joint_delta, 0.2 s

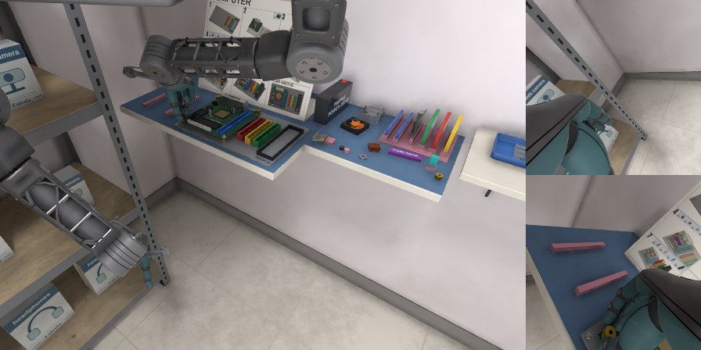R joints 32 10 -85 90 -4 -78 84, 393 82 916, 0 0 -100, 100 5 0, 15, tips 15 30 124, 24 61 124, 6 60 124, -10 40 66. L joints -9 7 -83 45 -47 -63 145, 75 111 632, -1 0 -100, -88 -48 1, 96, tips 15 12 123, 21 -106 124, 4 -106 125, -13 -107 122. Torso joints 576. Camera -371 -267 1364, 76 11 -64, 15 -99 0

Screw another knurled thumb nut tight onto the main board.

R562567450536590676320494t500504501i500498501m500497501r500500499 L500499500497500501501500
